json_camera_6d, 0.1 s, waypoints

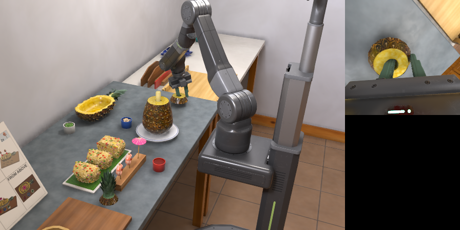R 55 -100 2138, 17 83 54, 91 -34 24, 34. Base. Camera 1807, 4 -88 -47
{"arm": {"position": [0.055, -0.100, 2.138], "rotation": [-0.379, -0.448, 0.810, 0.910, -0.339, 0.238], "gripper": 0.034}, "base": [0.000, 0.000, 0.000]}

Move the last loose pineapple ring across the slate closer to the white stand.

{"arm": {"position": [0.139, -0.075, 2.103], "rotation": [0.089, -0.459, 0.884, 0.977, -0.131, -0.166], "gripper": 0.000}, "base": [0.000, 0.000, 0.000]}
